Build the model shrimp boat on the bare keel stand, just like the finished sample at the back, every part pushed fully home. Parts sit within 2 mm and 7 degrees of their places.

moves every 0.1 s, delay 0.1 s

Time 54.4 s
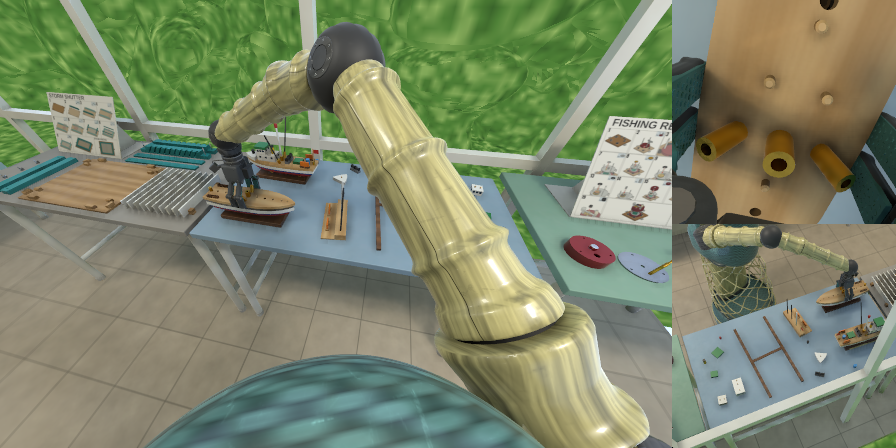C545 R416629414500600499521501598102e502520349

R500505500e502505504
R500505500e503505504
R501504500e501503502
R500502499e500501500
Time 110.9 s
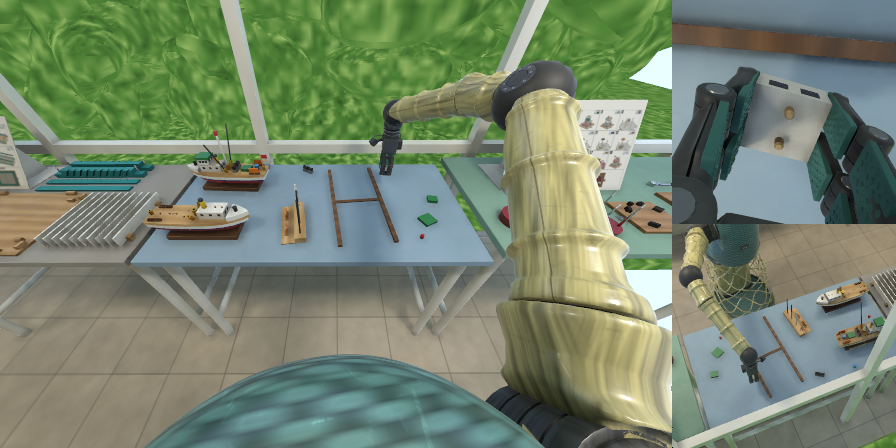C545 R547630466500600500510500599046e584530360

R450489483e483484498
R450489482500499500500e483487498
R450490482
R450490482499499501500
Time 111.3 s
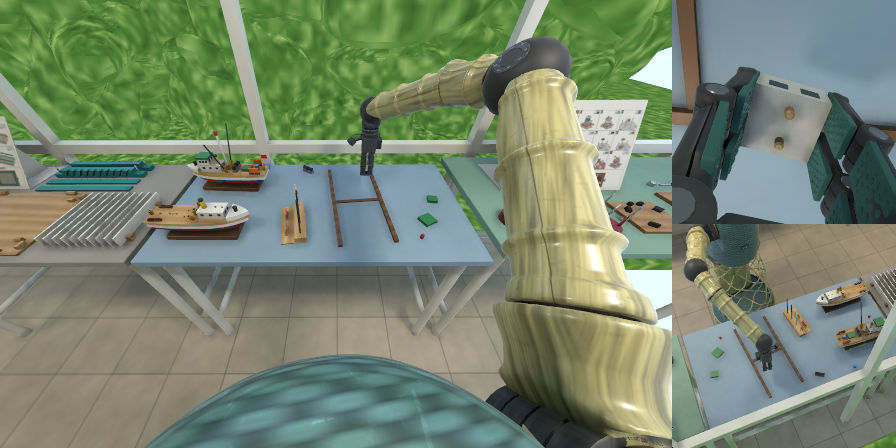C545 R528626459501600500509500600046e577524359

R450490481
R451490480500499500500
R452490479500498500500e478488497
R451490479e478490497
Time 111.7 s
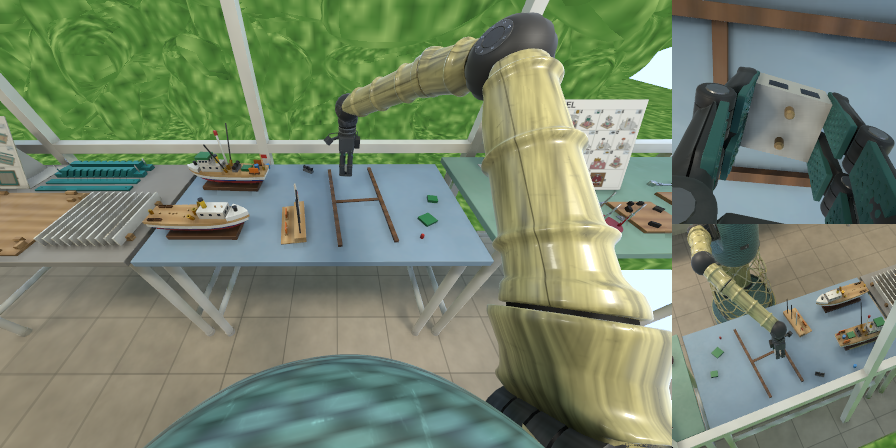C545 R506622451500600500507500600046e566518358

R451490480e475490497
R451491479500499500500e474490496
R452491478
R452491478500499501500
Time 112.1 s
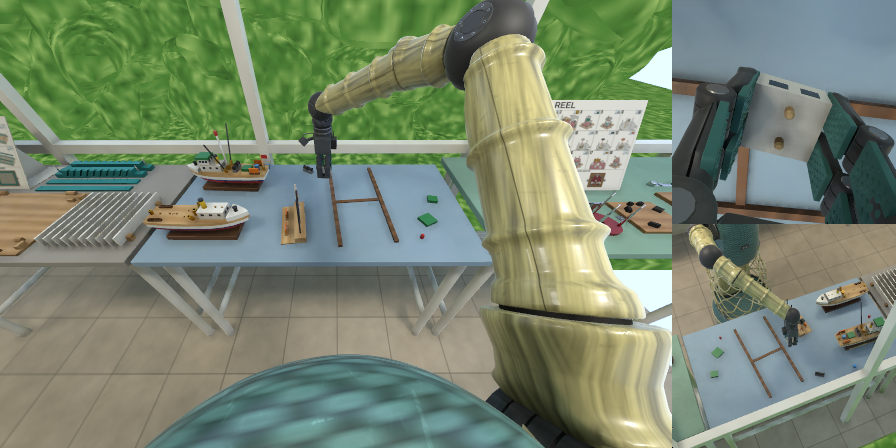C545 R484618442501600500506500600046e555513356

R452491477
R452491477500499500500
R452491476e472495494
R452492475499499500500
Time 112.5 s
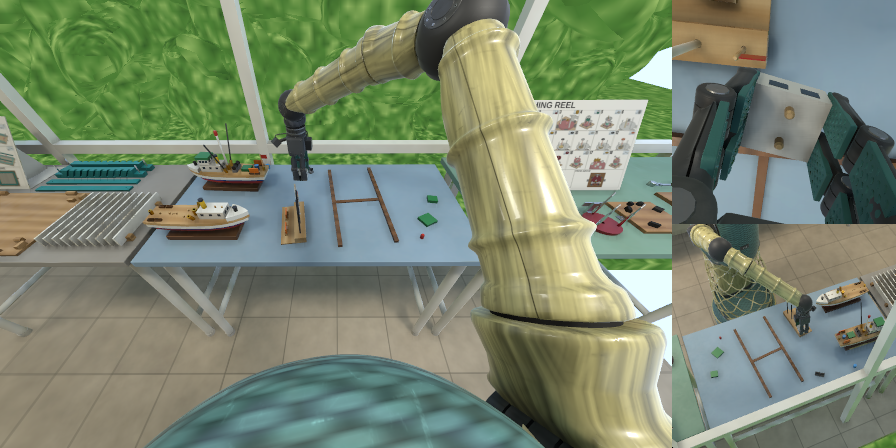C545 R463614432500600500504500600046e542509354

R453492476
R453492476500499501500
R453493474
R454493473500499500500
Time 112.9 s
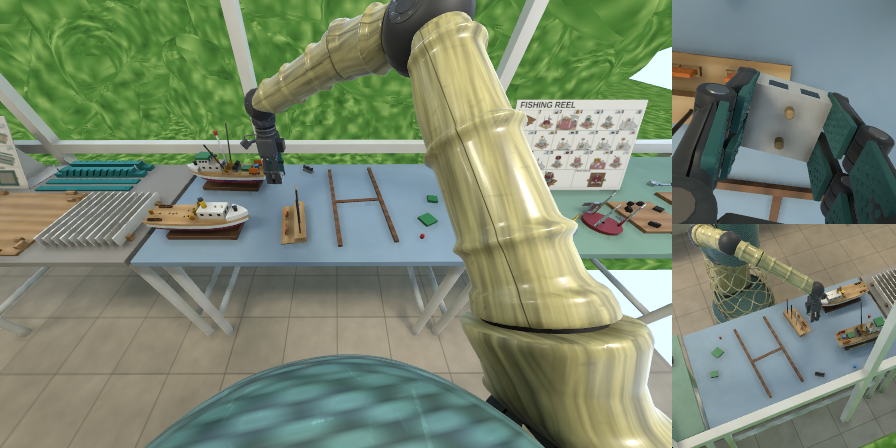C545 R442611421500600500503500600046e529507350

R454493473500499500500e471499492
R454495472500499500500e472501492
R455497471
R456498470500499501500
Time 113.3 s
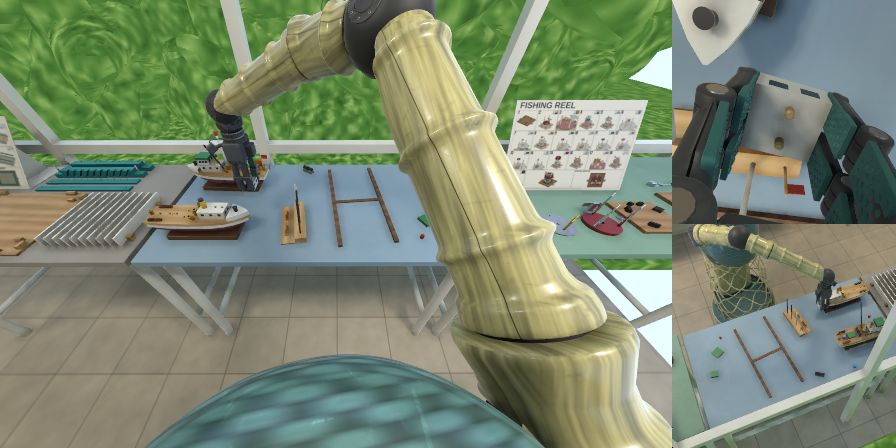C545 R421608409501600500502500600046e515506346

R456500469
R460504470500499500500
R470511475
R481516482
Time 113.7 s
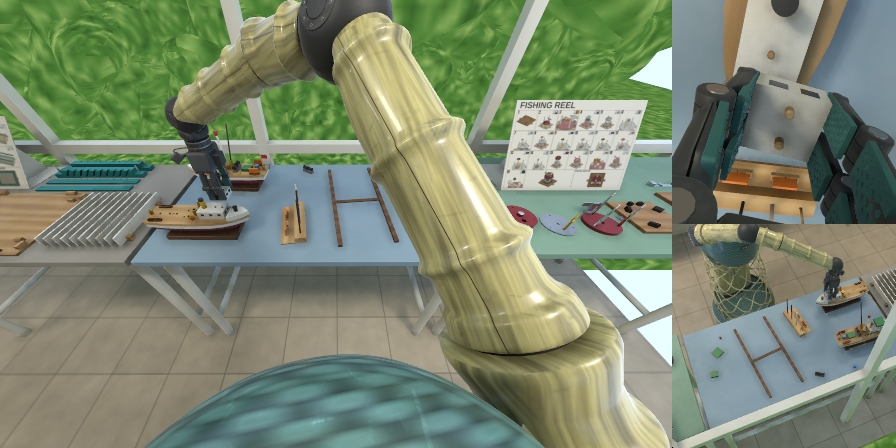C545 R402610394501600500501500600046e499508340

R492511491
hold
R500500500
hold
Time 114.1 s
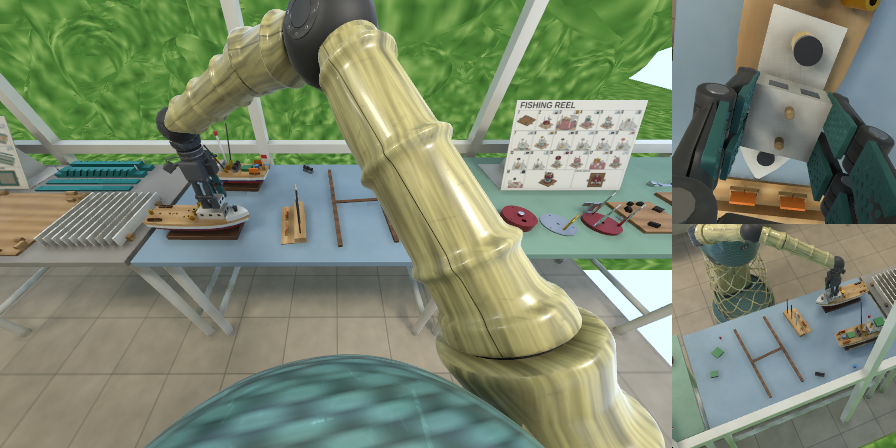C545 R400613392500600500501500600046e497509339

hold
hold
R501499500
hold
hold
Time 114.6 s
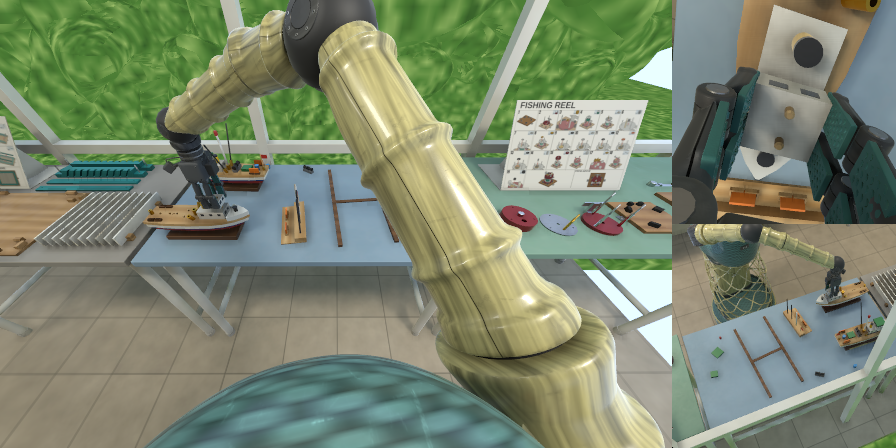C545 R400613392500600500500500600046e497509340

hold
R501503500
R502505500
R501506500
R500505500
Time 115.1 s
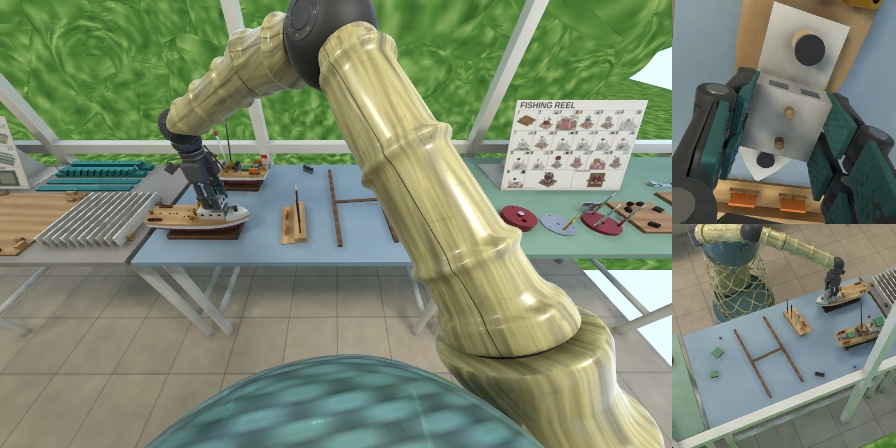C545 R400615392500600500500500600046e497509340

R500506499
R501507499e502504504
R500505500
hold
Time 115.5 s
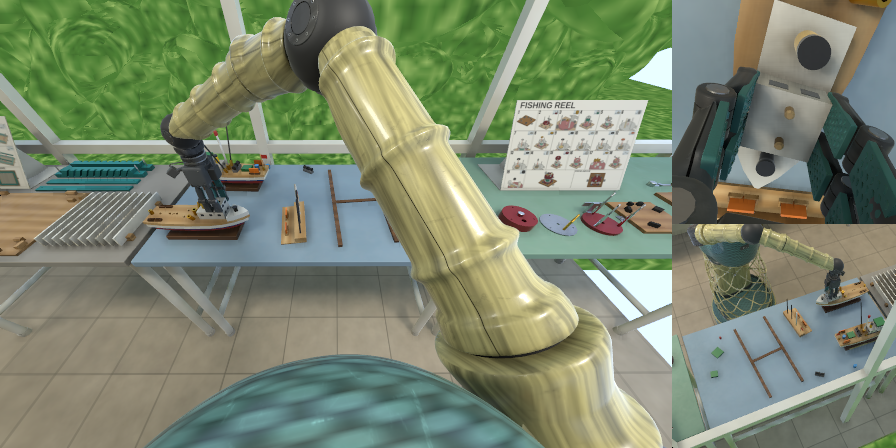C545 R400617392500600500501500600046e497511341

R500503500
hold
hold
R500501500
R500500500500500500510
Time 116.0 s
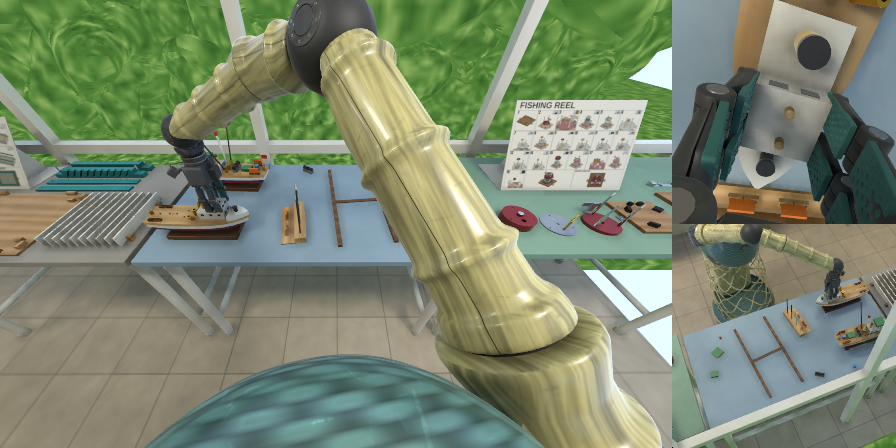C545 R400617392500600500501500600046e497511341

R500500500500500500509
hold
hold
R500497500
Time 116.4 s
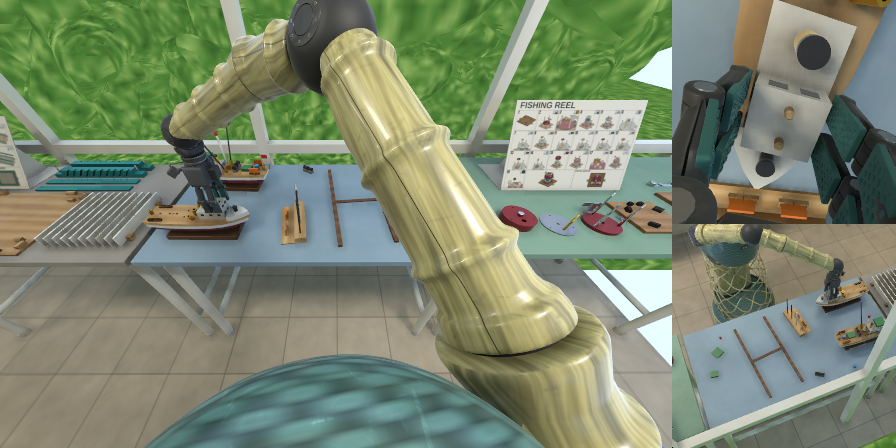C545 R400617392500600500501500600055e497511341

R500487500
R502475500
R511468500500499500500
R523468501500497500500
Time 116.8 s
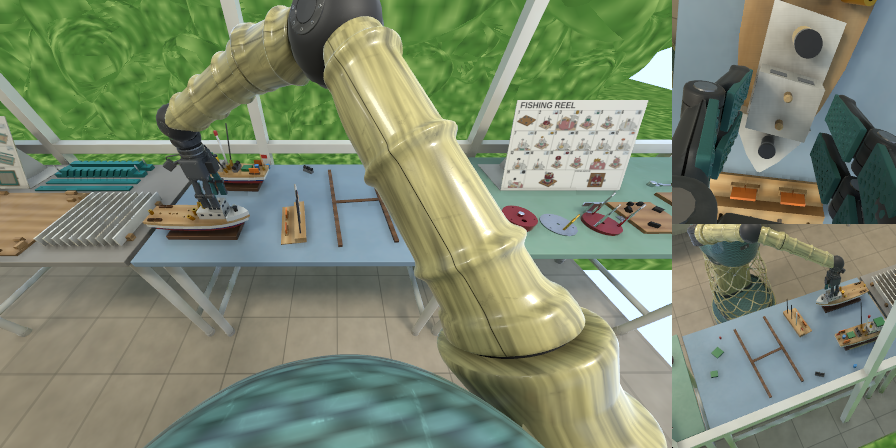C545 R402608392501600500500500600055e500506339

R537474503500497500500
R547482504500497500512
R551488504499497500500e546481503
R552491504499497500500e547485503
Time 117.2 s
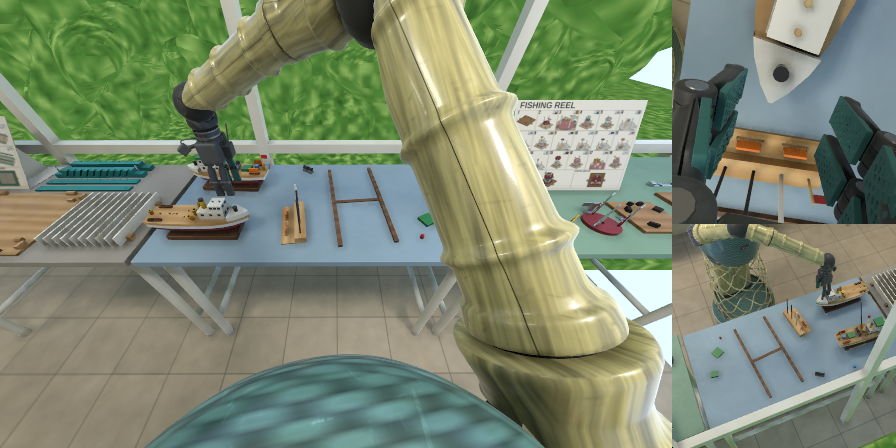C545 R418600393500600501495499600066e512497338

R552493504500497500500e545486501
R552494504500497499500
R552495504499497499500
R552496504499497499500
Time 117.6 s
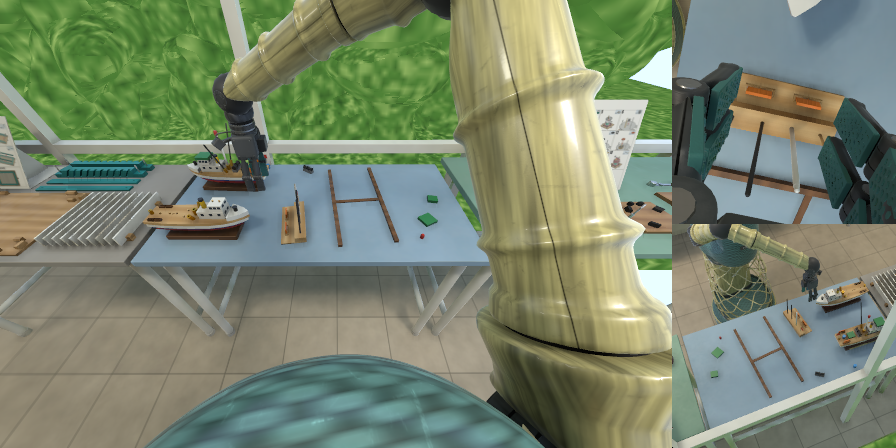C545 R444596395500600500490500600067e538489338

R553497504500496499500
R553497504500496500500e546495497
R553497504499496500500e547497497
R553498504499496499500e544498495
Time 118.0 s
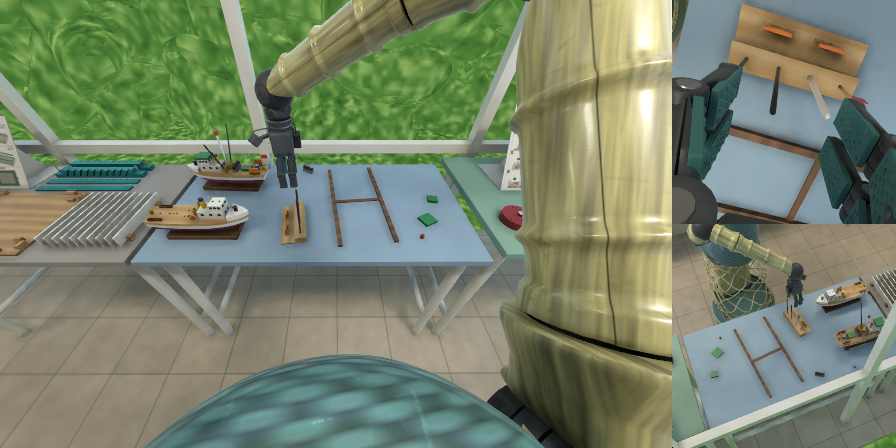C545 R468595397499600500484500599067e558486336

R552498504500497499500e543499493
R552498504500497499500e543500492
R553499504500496499500e542501492
R553500504500496499500e542502491
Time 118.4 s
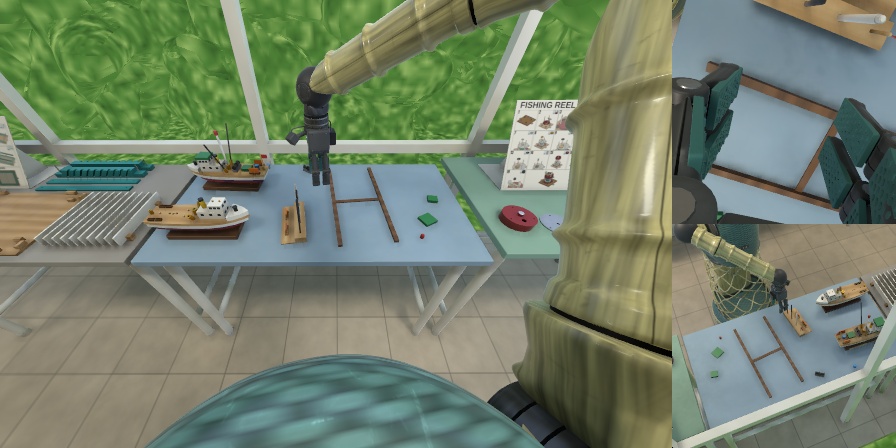C545 R492594399500600500478500598067e578486332

R551500503499496499500
R552501504500496499500
R552501504500496500500
R553502504500496500500e541510488
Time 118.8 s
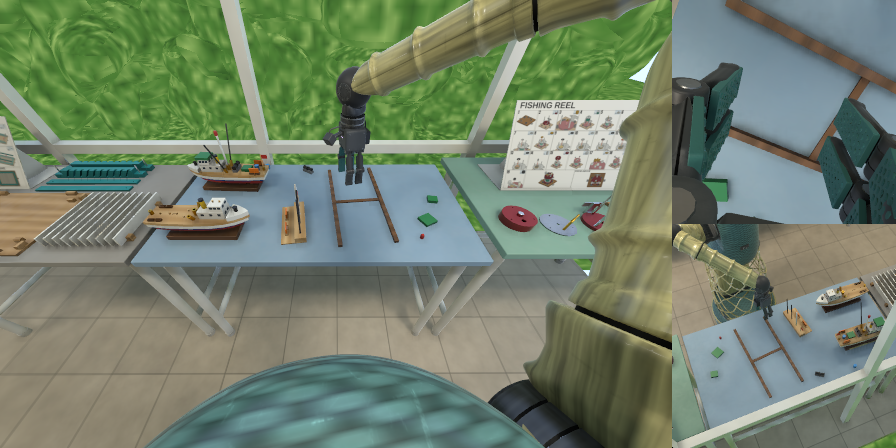C545 R512595400500600501473499596067e592487328

R552503504500497499500e540512488
R551504504500497499500
R551505504500496499500
R552507503500496499500
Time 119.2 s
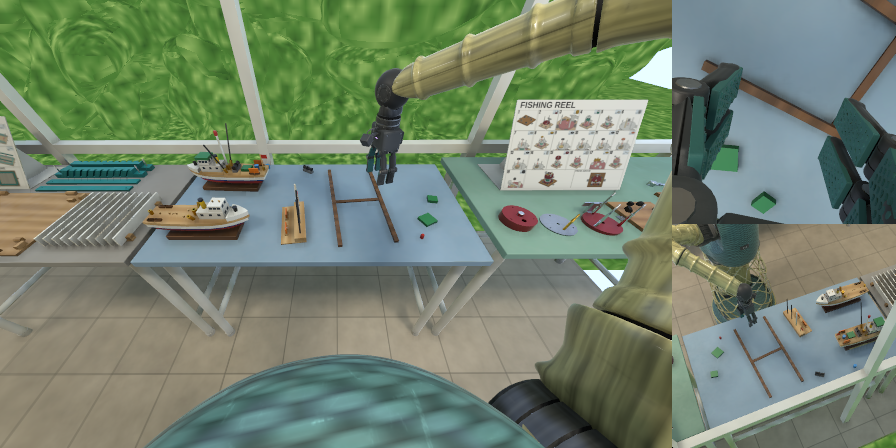C545 R538597402500600500467500594067e614493321

R552509503500497499500e534516487
R551511504500497499500
R549515504500496500500
R548518504500496499500
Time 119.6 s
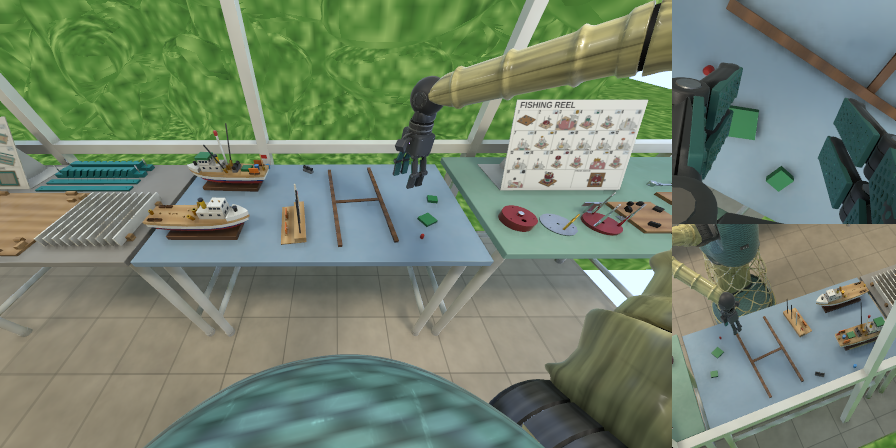C545 R558601403500600500462499593067e626499316

R546523503500497499500e526521492
R542528503500497499500e524524495
R536536503500497499500
R528542503500497500500
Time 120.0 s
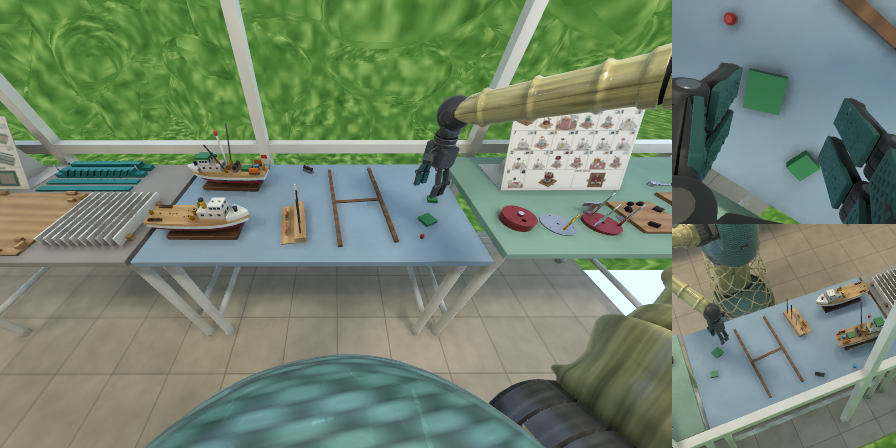C545 R580615405500600500457500590067e640511312

R519547501500497500500
R512549500500498499500e504520512
R506545500501498499500e501519514
R502537500501498500500
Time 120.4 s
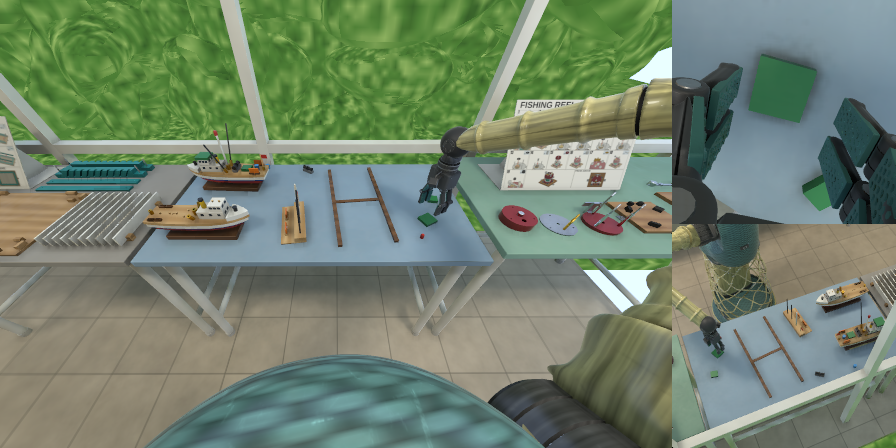C545 R586636405500600500454500589067e642520316

R500521499
hold
hold
hold
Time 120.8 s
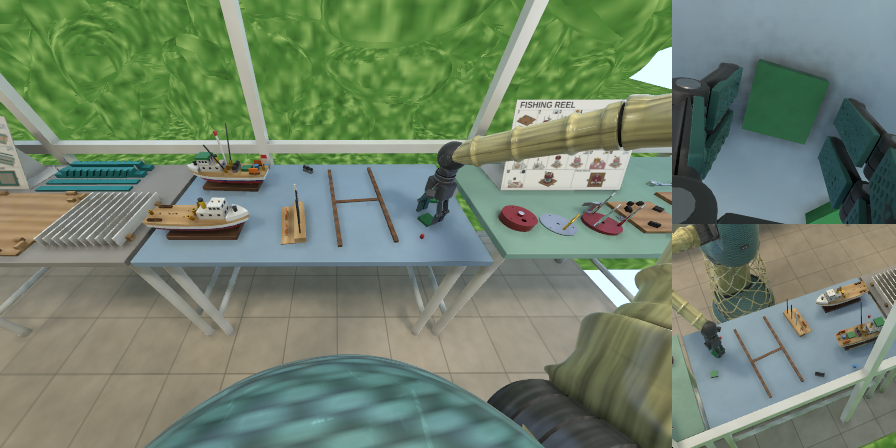C545 R586641405500600500453500588067e642522318

hold
hold
hold
R499499500
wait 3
R500506499
